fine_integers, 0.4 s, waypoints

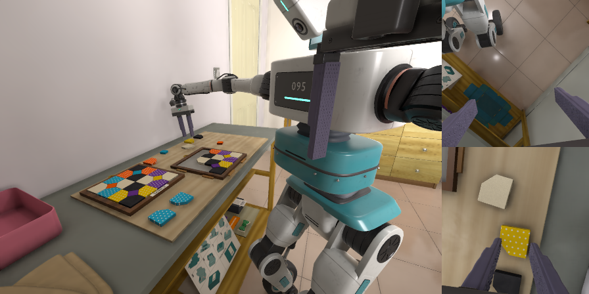R 294 -699 856, -11 13 -99, 64 -75 -17, 46. L 322 300 1081, 0 0 -100, 0 100 0, 128. Base. Camera 534 411 1180, -35 -87 -34, -92 38 -4
29413,-69900,85621,-27936,-10399,883,4621,32152,30005,108115,-29,31409,-12,12800,0,0,0

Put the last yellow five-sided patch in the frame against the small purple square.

29459,-69802,82877,-27943,-10404,903,4621,32149,29998,108118,-28,31409,-10,12800,-20,3,-2
